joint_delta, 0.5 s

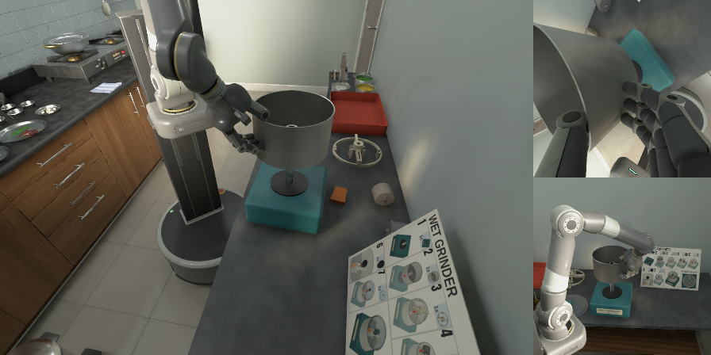R joints -11 11 -19 111 15 81 40, 523 98 335, 0 54 -84, 1 -84 -54, 5, tips 0 -16 175, 30 8 177, 0 13 178, -30 9 177. Torso joints 744. Base. Camera 1068 -176 727, -66 36 -66, 50 86 -3

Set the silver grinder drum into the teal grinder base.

R528533502521556505428495t500523488i500488495m500484493r500488495 B500500500
